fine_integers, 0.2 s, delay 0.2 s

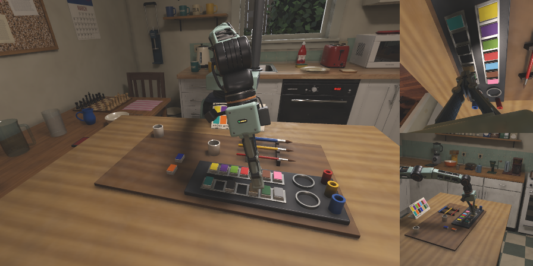R 777 225 67, 19 27 -95, -98 -3 -20, 0. Base. Camera 1168 230 383, -84 -30 -45, -32 95 -4
77679,22473,6683,-20487,19275,673,0,0,0,0

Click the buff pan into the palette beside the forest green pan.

77695,22463,3696,-20490,19281,690,0,-3,20,0
